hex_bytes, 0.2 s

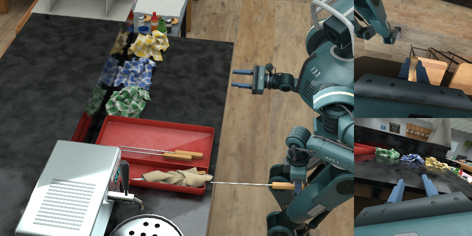R 253 1328 1716, -99 2 15, 13 -42 90, 47. L 399 1277 1094, 16 99 -1, -18 2 -98, 17. Base. Camera 1359, 1 67 74, 100 -1 0

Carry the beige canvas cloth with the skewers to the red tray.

8008008008008008009268467FE7F27EC8537FBE25800800800
